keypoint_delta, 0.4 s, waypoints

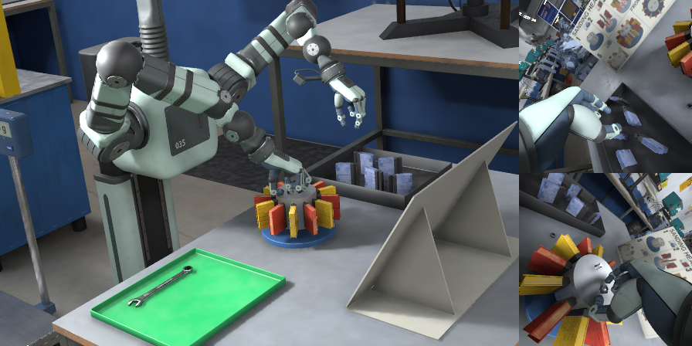R 6 683 1567, 1 100 -1, 100 -1 1, 16, tips 14 20 90, 14 60 91, 6 36 60, -8 34 53. L 170 604 1797, 1 100 0, -77 0 64, 14, tips 13 -21 104, 13 -57 105, 5 -37 63, -8 -28 56. Base. Camera 784, -3 37 93, 100 9 0

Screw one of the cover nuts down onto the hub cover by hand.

R502501500521499481481499519t500507498i501492498m500500499r500500500 L500500499503500498497500504t500500500i500500500m499500500r500500500 B500500500
